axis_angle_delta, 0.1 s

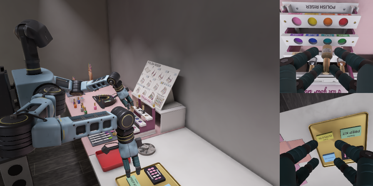R 265 -505 940, 12 -4 -99, 34 94 0, 28, tips 19 -22 131, 19 22 131, -19 22 131, -19 -22 131. L 575 18 944, 44 -5 -90, 12 99 0, 26, tips 18 21 131, 19 -21 131, -19 -13 132, -19 12 131. Base. Camera -46 -1023 1458, 53 78 -33, 82 -57 -1

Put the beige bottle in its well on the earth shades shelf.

right position: 0.0 0.0 0.0; thumb: 0.0 0.0 0.0; index: 0.0 0.0 0.0; middle: 0.0 0.0 0.1; ring: 0.0 0.1 0.0
left position: 3.4 -7.1 0.9; rotation: -0.37 -0.93 -0.08 0.5; gripper: 2.6; thumb: 0.0 0.0 0.0; index: 0.0 0.0 0.0; middle: 0.0 0.6 -0.2; ring: 0.0 -0.7 -0.3
base: 0.0 0.0 0.0
